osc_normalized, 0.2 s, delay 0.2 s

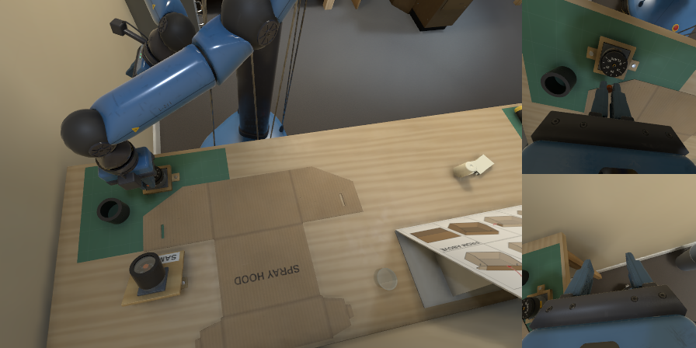R 250 -280 126, 17 -72 -67, -97 -24 0, 59. L 497 -160 86, 1 0 -100, -44 90 0, 11. Base. Camera 645 125 649, -37 -2 -93, -18 98 5

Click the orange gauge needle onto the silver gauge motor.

[0.000, 0.000, 0.000, 0.000, 0.000, 0.000, -0.25, -0.073, -0.027, -0.018, 0.000, 0.000, 0.000, 0.99, 0.000, 0.000, 0.000]
